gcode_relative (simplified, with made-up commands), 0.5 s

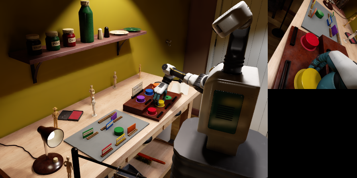R 402 -547 926, 1 0 -100, 44 90 0, 48, tips 15 15 124, 24 77 125, 6 78 125, -10 42 56, -22 42 51. Base. Camera -5 844 1684, 36 -83 -42, -91 -41 2

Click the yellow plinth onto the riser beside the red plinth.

G91 G1 X-1.3 Y0.6 Z-10.4 A0.0 B0.0 C0.0 S33.1
